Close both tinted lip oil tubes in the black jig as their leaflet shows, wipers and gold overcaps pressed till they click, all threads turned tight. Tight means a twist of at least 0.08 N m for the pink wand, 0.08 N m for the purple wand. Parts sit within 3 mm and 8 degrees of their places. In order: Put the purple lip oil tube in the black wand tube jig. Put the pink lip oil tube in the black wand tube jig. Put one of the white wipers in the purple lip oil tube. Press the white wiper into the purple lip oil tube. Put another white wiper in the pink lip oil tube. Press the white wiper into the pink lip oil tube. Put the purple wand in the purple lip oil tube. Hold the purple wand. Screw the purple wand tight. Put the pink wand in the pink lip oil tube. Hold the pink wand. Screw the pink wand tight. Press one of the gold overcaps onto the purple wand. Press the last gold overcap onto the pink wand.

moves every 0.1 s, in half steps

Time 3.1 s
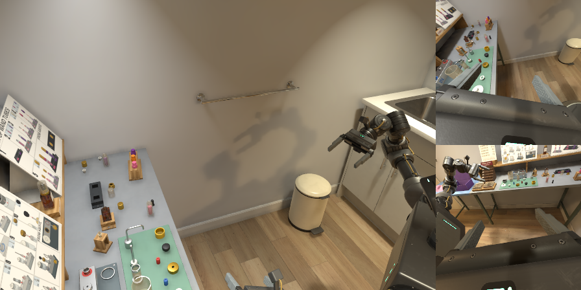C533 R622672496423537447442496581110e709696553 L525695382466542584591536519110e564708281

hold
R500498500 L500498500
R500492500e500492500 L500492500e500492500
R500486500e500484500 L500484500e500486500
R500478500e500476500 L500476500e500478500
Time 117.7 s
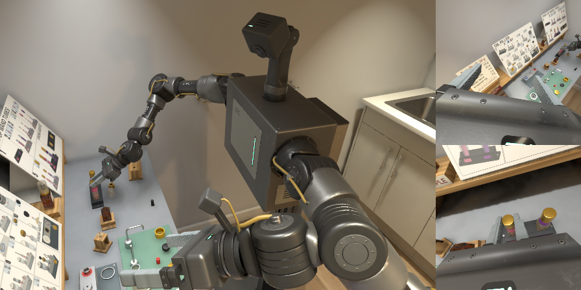C533 R372719503424557470463500593023e443639572 L475606330412542523539536585110e579619302

R500512500
R500512500
R500510500
R500516500
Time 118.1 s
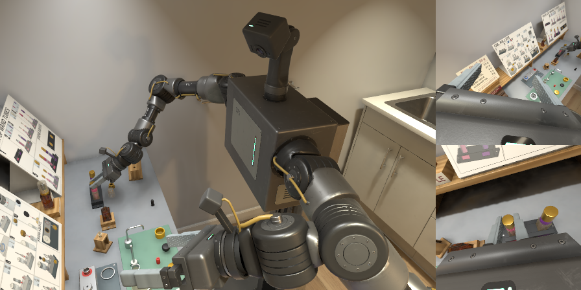C533 R372721503423557470464500593023e443640572 L475606330412542523539536585110e579619302

R500520500
R500524500
R497502500
R499502502
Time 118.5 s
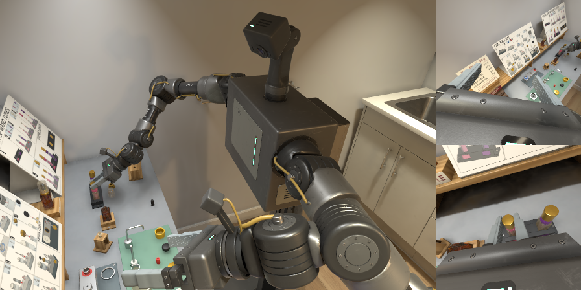C533 R372721503423557470463500593023e443641571 L475607330412542523539536585110e579619302

hold
hold
hold
hold
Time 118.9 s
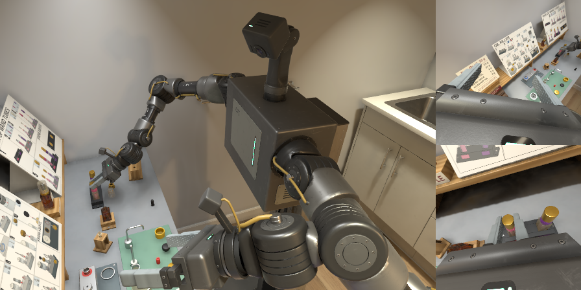C533 R372721503424557470463500593023e443640571 L475606330412542523539536585110e579619302

R502504501501500498517
hold
hold
hold
hold
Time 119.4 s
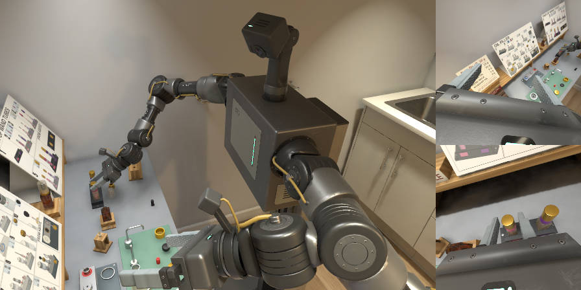C533 R372722503424558470463500593040e443640571 L474606330412542523539536585110e579619302

R501498498
R501490498500500500510
R503466500
R507440504
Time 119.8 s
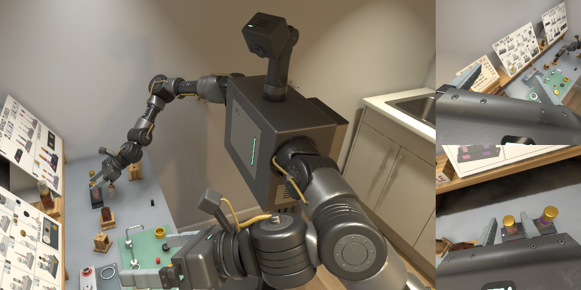C533 R373719503424558470463500593050e443639572 L474607330412542523539536585110e579619302

R521420510
R537418516
R553426521
R561446524
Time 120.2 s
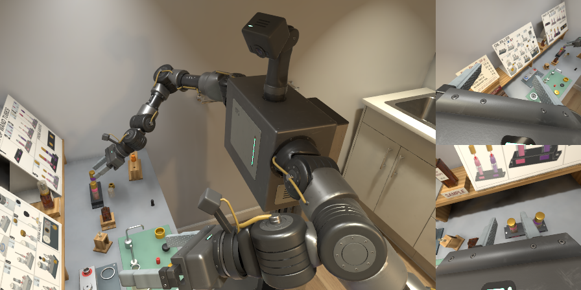C533 R379704506424558470464500593050e449631582 L474606330412542523539536585110e579619302

R563470525e539480544
R559492524e534490534
R547500519
R534502513
